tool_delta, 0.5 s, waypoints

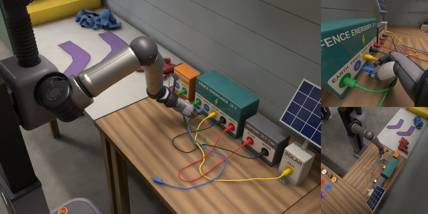R 152 922 1108, 60 67 44, 59 0 -81, 3, tips 12 29 105, 13 52 106, 6 38 53, -9 36 47. Base. Camera 974, 0 63 78, 100 0 0

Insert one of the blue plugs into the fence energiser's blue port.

R511500511496504504497t502513496i502487495m500500501r500500500 B500500500
